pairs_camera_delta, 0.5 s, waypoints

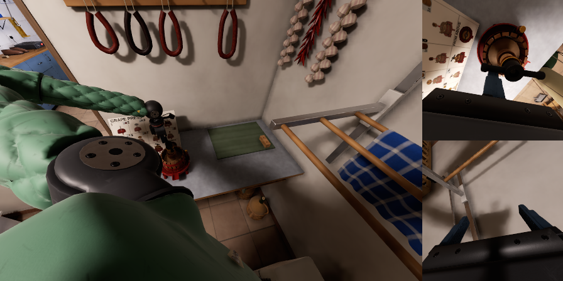R 619 209 -230, 64 39 66, -1 -86 51, 110. L -275 1 814, 0 70 71, 46 63 -62, 0. Base. Head 46 46. Camera 1618, 0 -70 -72

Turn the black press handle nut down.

R: position x=+2 y=-1 z=+1 | L: position x=+68 y=-4 z=+6 rotation rx=+0.5 ry=-13.1 rz=-13.6
